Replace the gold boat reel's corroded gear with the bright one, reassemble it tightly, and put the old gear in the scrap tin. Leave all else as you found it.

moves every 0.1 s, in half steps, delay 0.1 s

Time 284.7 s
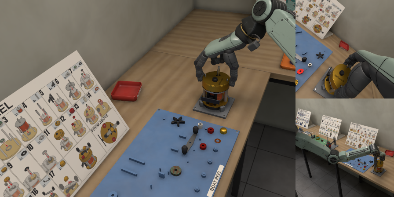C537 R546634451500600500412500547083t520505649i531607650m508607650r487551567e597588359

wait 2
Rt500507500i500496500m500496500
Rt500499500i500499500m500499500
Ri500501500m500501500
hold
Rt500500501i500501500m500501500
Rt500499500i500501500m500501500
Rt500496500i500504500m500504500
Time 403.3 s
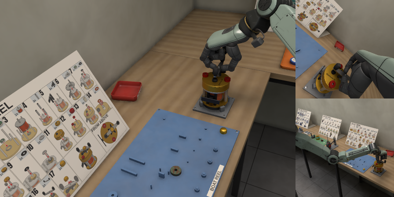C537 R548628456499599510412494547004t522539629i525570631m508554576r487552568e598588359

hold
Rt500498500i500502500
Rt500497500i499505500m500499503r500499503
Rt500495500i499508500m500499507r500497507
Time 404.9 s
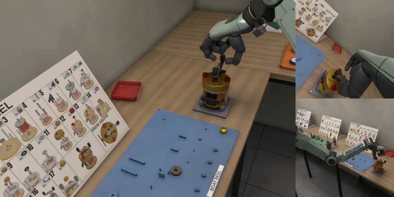C537 R548617447499600509417494556013t522533629i523579631m508552590r487548580e597594353

R496540407492532499500
R495560415492530501500
R495578429492528501500
R498588443494524499500
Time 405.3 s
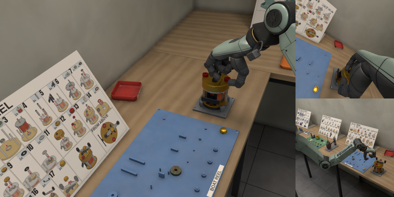C537 R547625427500600504434497575013t522533629i523579631m508552590r487548580e597608334

R499592456496518500500
R498588466496514500500
R499576476498512500500
R499556486
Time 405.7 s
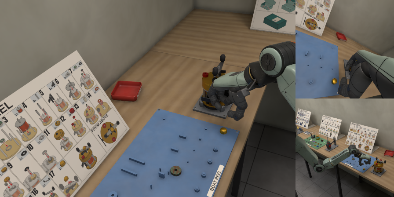C537 R547645417500600500446500584013t522533629i523579631m508552590r487548580e600616320

R501534494500502500500
hold
hold
hold
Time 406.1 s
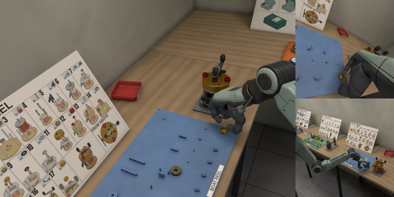C537 R546654415500600500449500586013t522533629i523579631m508552590r487548580e601618316

hold
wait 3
R502514504
R501526508
R502526504
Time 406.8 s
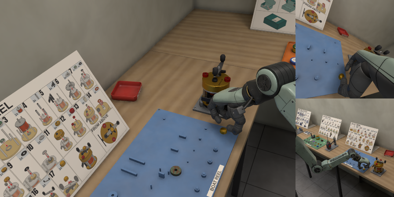C537 R547656416500600500449500586013t522533629i523579631m508552590r487548580e601618316

R500518502
R500512500
hold
hold
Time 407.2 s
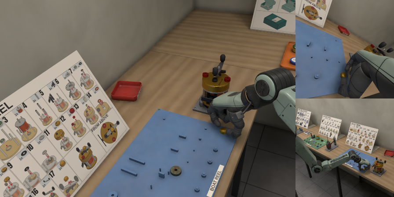C537 R547659416500600500449500586013t522533629i523579631m508552590r487548580e601618316

hold
Rt500503500i500496500
Rt500505500i500495500
Ri500495500
Ri501495500
Ri501495500
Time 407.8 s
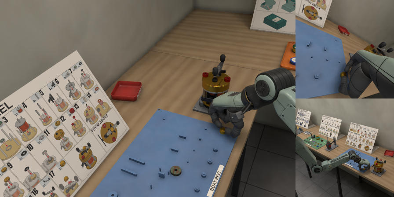C537 R547659416500600500449500586007t522538629i524574631m508552590r487548580e601618316

Rt500501500i500495500
Rt501499499i500499499
Rt501502498i500498498m500500497r500501497
Rm500499496r500500496
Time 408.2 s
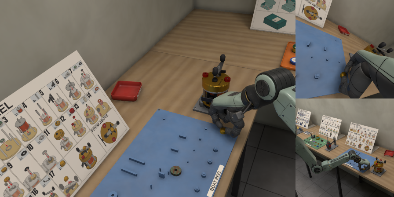C537 R547659416500600500449500586006t522537629i524571631m508552589r487548580e601618316

Rt500504499i500497499m500500496
Ri501496499m500500496r500500497
Rm500500496r500500497
Rm500500496r500500497
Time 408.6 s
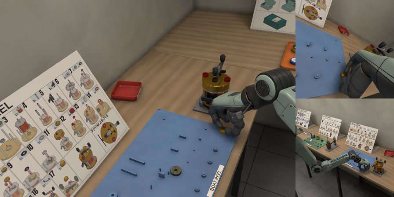C537 R547659416500600500449500586005t522537629i524571631m508552584r487549575e601618316

R500488500m500500496r500501497
R500468502
R499444508500496500500m500501497r500501497
R500424518500492500500
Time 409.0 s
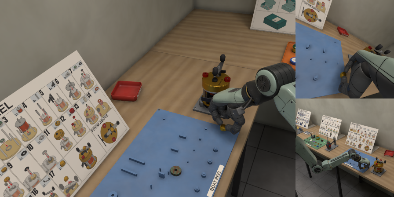C537 R547656416500600500449500586005t522537629i524571631m508552580r487549572e601617316

R501414526500490500500
R501410532498490500500r500501499
R502412538498490500500
R503416547500486500500
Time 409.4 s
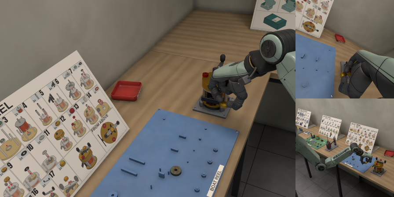C537 R547635423500600500442500581006t522537629i525571631m508553578r487550569e598613326

R504428559500482500500
R504440573498480500500
R503458581498478500500
R505474585500478500500
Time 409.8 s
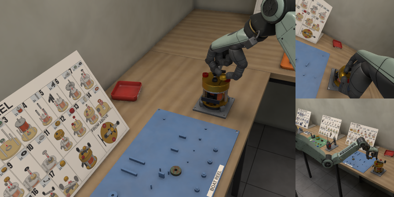C537 R547620437500600500431501572006t522537629i525571631m508553578r487551569e596602343

R505488583502480500500
R504502573502482502500
R504516559502486502500
R501526532
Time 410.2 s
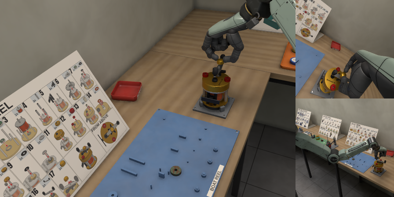C537 R548618454500600499421501561006t522537629i525571631m508553578r487551569e596587359

R499526512504498500500
R500516502
hold
hold
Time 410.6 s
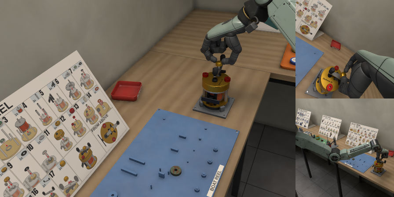C537 R548623457500600500419500559006t522537629i525571631m508553578r487551569e596584362

R500506500
R500512502
R500512502
R500510500
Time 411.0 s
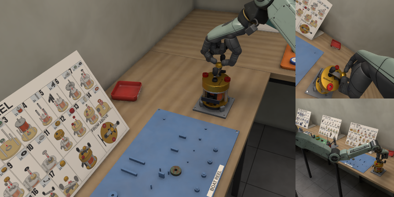C537 R548624457500600500419500559006t522537629i525571631m508553578r487551569e596584362

hold
R500504500
hold
hold
Rt500502499i500498499
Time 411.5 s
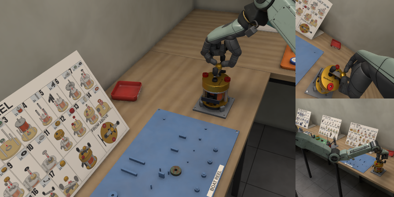C537 R548625457500600501419500559006t522537629i524571631m508553578r487551569e597584362

Rt500499500i500499500
Ri500501500
Rt500499500
Rt500499500i500502500
Rt500498500i500502500
Rt500496500i499504500
Rt500498500i499506500m500499505r500499504
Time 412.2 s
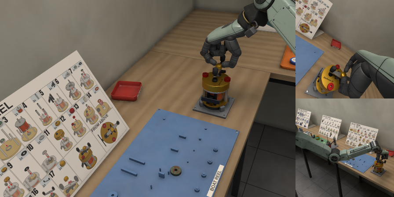C537 R548626457500600500419500559008t522536629i524572631m508553578r487551569e597585362

Rt500501500m500500507r500499506
Rt500502500m500499508r500498508
R500490498m500500506r500499506
R500474498m500500504r500499504
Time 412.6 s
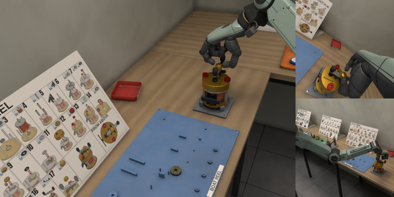C537 R548626457500600500419500559012t522534629i523578631m508553585r487549575e597585362

R500462500m500500503r500500502
R500456500
R500460498i500499500r500500501
R500468498
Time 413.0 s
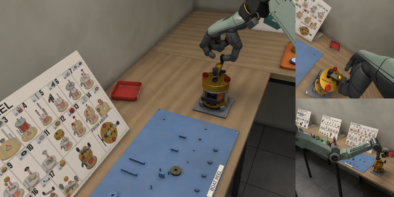C537 R548618457500600501419500559011t522535629i523578631m508552589r487548579e596583362

R498482500498500500500
R498492500
hold
hold
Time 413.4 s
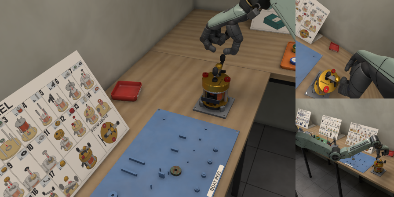C537 R548613457500600500419500559011t522535629i523578631m508552589r487548580e596582364

hold
Rt501497505i499505506
Rt501484516i497519517
Rt500470520i496536518
Rt500462513i498536510
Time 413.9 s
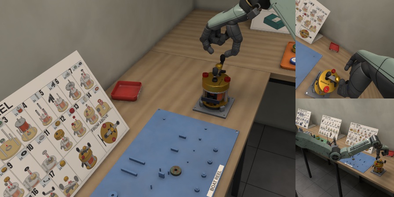C537 R548614457500600500419500559028t523525640i521592645m508552589r487548580e596582364

Rt499470503i500526500
Rt497484499
Rt497492499
hold
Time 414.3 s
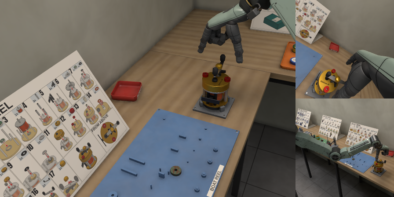C537 R548613457500600500419500559081t520488648i520625648m508552589r487548580e596582364

R500502500t500505501i500498501
R500508498502494500500t500509501i500495501
R500514498502490502500t500512501i500492502
R500524496500488502500t499511500i499491501
R500530496500488502500t500510500i500490500
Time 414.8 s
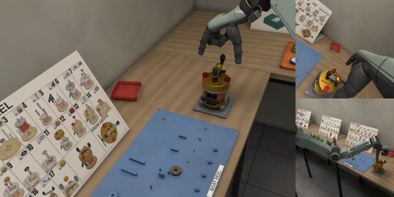C537 R548615457499600501417499556070t520497649i520620650m508552589r487548580e596582363

R500528498502492502500t500510500i500490500
R500522500t500511500i500490500
Rt500511500i500490500
R498502500t500510500i500490500
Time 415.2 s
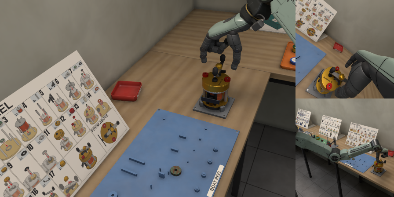C537 R548621456499600501414498551050t520510649i520606650m508552589r487548580e597583363

Rt500509500i500490500
R500500500t500508500i500490500
Rt500509500i500489500
Rt500509500i500489500
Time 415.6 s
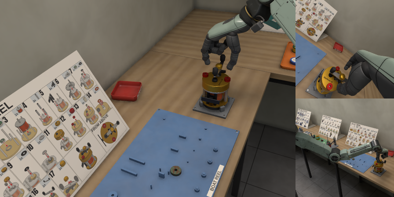C537 R548622456498600501414498551032t519522649i520593650m508552589r487548580e597583363

Rt500509500i500494500
R505500488t500505500i500494500
R513500471t500504500i501493500
R515500475t500504500
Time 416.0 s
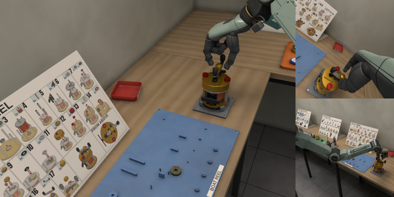C537 R549622455498600501414498551017t519532649i520583650m508552589r487548580e598584362

R512500501t500504499i501494499m500500499r500500499
R510502517t500506498i501490497m500500496r500500496
R514502522t500501500i500492499m499500500r500500501
R520500520i500492499m500500502r500500502
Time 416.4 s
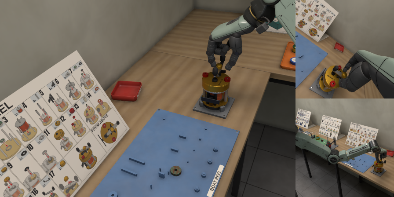C537 R550621454498600501414498550012t520537648i521583651m508552588r487548578e599586361

R523500514t500498501i500491499r500500502
R502502514i501490498
R465502522i501490498
R452500517
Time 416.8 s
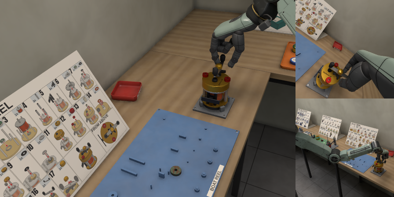C537 R553621458498600501414498551010t519536649i520578650m508552590r487548580e600583364

R470500497i500501500
R486500480i500504501
R490502477i499504501
R484502480t506506499
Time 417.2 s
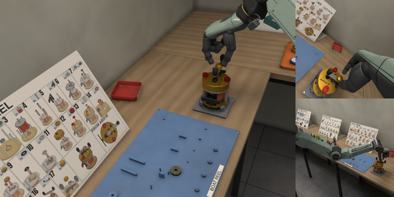C537 R547621458499600501414498551012t515532649i521574650m508552590r487548580e596581365

R477504486498498500500t507507499
R494504483t507509498
R533504477t504510498
R550504485t501505499
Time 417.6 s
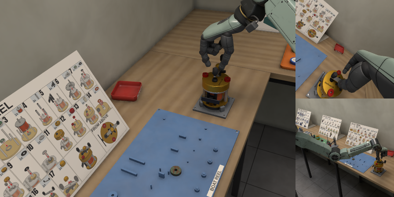C537 R544621454499600501413499550010t521535649i521576650m508552590r487548580e595584362

R532500505t498499501
R516500520t497497501
R516502524i500495499
R522502522t499498500i501493498
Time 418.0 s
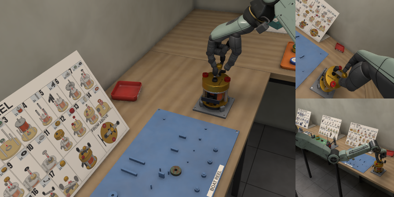C537 R550621453498600501413498549010t521538649i520582651m508552590r487548580e598585361

R526502517500502500500i501491498
R504500517i501490498
R462500520i501490498
R448500515
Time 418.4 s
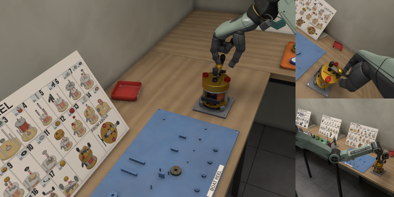C537 R553622458498600501414498550010t520536649i521577650m508552590r487548580e600582364

R468500495i500501500
R486500480i499504501
R490502479t503505499
R484502480t506506500
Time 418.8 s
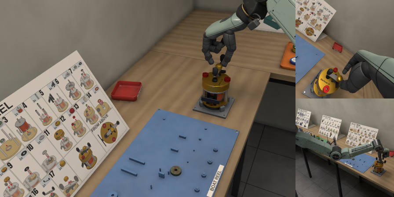C537 R547621459499600501414498550012t515532649i521573649m508552590r487548580e596580365

R476502483
R494504483t507508499i500501500
R533506477t504510498
R550502485t501505499
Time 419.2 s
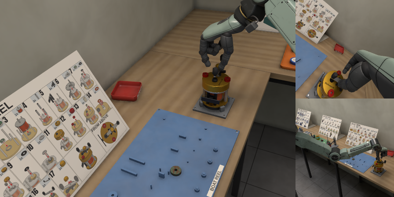C537 R544621454499600501413498550010t521535649i521576650m508552590r487548580e595584362

R534500506t498499500
R516500520t498497501
R516502524t498497500i500495499
R520504522t499498500i500493499
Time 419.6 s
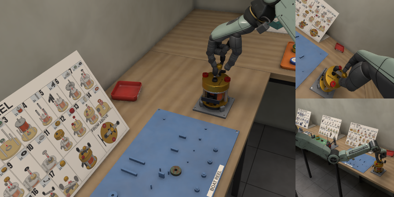C537 R550621453498600501413497549010t521538648i521582651m508552590r487548580e599586361

R524504517t499499500i500492499
R504504517i500491498
R461504522i500491498
R446500514i500495499
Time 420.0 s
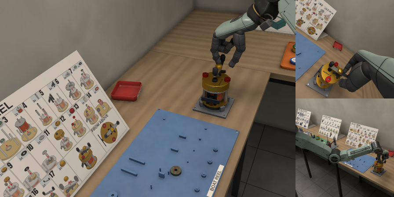C537 R553622458498600501414498550010t520536649i521577650m508552590r487548580e600582364

R468498495i500501501
R488498481i499503501
R488500479i500504501
R482502480t506505499i500502500
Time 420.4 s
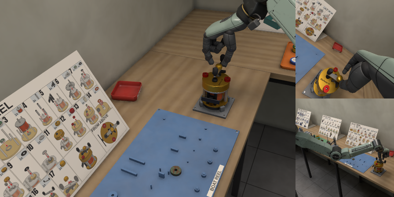C537 R547621458499600501414498550012t515532649i521574650m508552590r487548580e596580365

R476504483t506506499
R479506490t507508499
Rt504510499
R500502502t501507499
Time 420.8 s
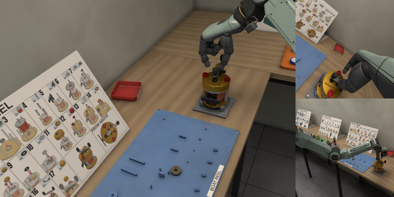C537 R543621455499600501414498550011t522534649i521576650m508552590r487548580e595583362

Rt499504499
Rt498502499
R515500494t496500500
R542500480t496498500
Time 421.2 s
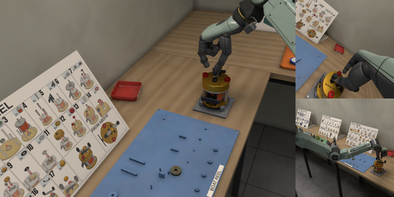C537 R543622455498600501414498550005t524540648i521576650m508552590r487548580e595583362

R550500485t496497501
R530500505t498496501
R514502520
R514506524t500498500
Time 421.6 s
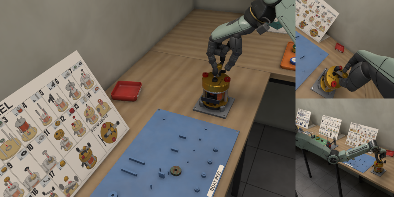C537 R550621453498600501413497550009t519538648i521580651m508552590r487548580e599587360

R518506520i499494499
R525506515
R504504517i500492498
R463504522
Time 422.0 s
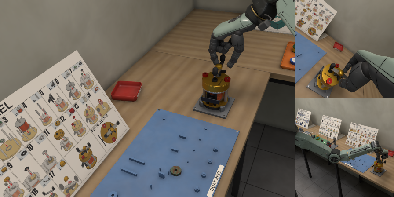C537 R552621457498600501413497550012t519536648i520581651m508552590r487548580e600583363

R448502515i500495499
R468500495i499501500
R488498481i499503501
R490500477t504504500
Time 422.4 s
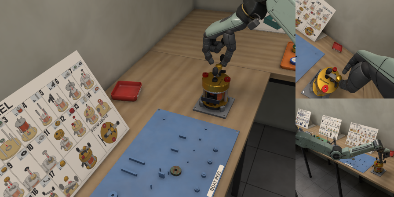C537 R547622460499600501414499550011t516532649i521573649m508552590r487548580e596579366

R482504480t506505500
R476504483i500501500
R496506481t507508499
R533506475t505510498
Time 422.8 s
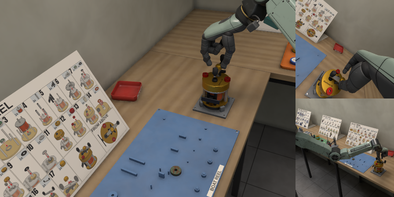C537 R544621455499600501414498550015t518530650i521576650m508552590r487548580e595582363

R548502485
R532500505t499499500
R514500520t497497501
R516502524i499495499
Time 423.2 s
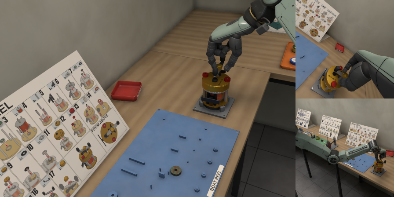C537 R550621452498600501413497550009t522539648i521581651m508552590r487548580e599587360

R520504522i499494499
R524504517i500492499
R502504514i501492499
R462504520i501492499
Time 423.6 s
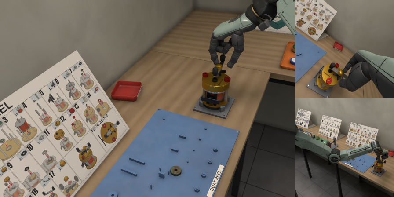C537 R553621457498600501413498550011t520536649i520580651m508552590r487548580e600583363

R448502515i500496499
R468500497i500501500
R486498480i500503500
R488500477i500504500
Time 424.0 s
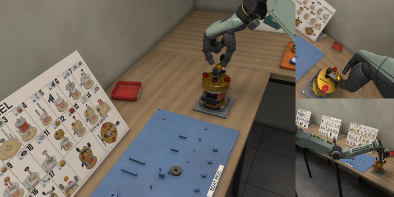C537 R547622460499600501414499550011t516532649i521573650m508552590r487548580e596579366

R482502480t506505499
R476502483t507506499
R496504481t507509498
R533504475t504510498
